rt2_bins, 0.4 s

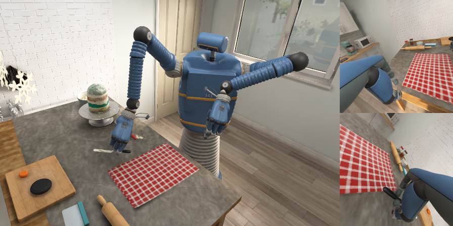R 640 -588 66, 7 -35 -93, 100 2 6, 3, tips 30 54 176, 33 93 178, 11 72 101, -18 69 90. L 556 -50 193, 5 -26 -97, -100 5 -6, 10, tips 26 -50 198, 29 -100 200, 11 -70 120, -18 -65 107. Camera 1649 -242 960, -86 -3 -50, -6 100 5

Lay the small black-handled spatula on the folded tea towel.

0 147 204 126 128 127 142 255 128 128 128 128 128 128 128 128 128 128 128 128 128 128 128 128 128 128 238 128 128 128 128 128 128 128 128 128 128 128 128
